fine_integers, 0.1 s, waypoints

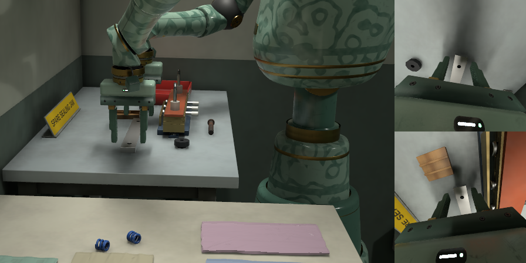R 421 -84 836, 1 -1 -100, -100 -1 -1, 51. L 416 139 832, -1 -1 -100, 100 1 -1, 50. Base. Camera 249 1390 1202, 2 -96 -27, -100 -2 3
42058,-8427,83591,22315,-22073,248,5052,41624,13922,83247,22088,22339,-123,5033,0,0,0

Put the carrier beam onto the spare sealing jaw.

42058,-8427,81791,22343,-22073,262,5052,41624,13922,81647,22123,22230,-67,5033,-40,21,5
